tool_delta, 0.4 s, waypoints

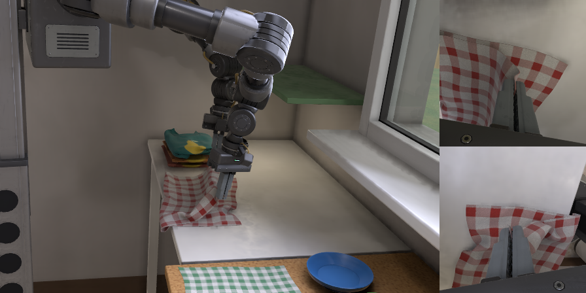R 49 553 1231, -16 99 -3, -82 -15 -55, 3. L 29 552 1547, -9 97 -21, 99 10 5, 2. Base. Camera 1386, 3 32 95, 100 -8 0

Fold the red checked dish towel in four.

R512479528504501492499 L507529527495501502498 B500500500
